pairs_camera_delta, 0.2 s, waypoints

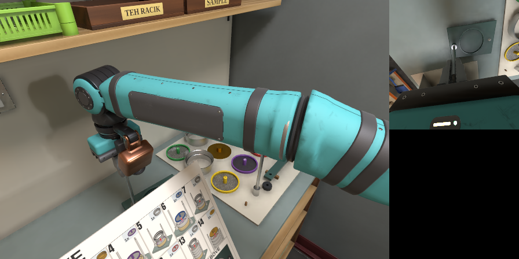R -181 104 581, 3 83 56, 71 -41 57, 10. Base. Camera 1407, -3 -83 -56

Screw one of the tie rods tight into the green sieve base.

position x=-1 y=+0 z=+2 grip=-10 | base forward=+0 left=+0 turn_left=+0.0
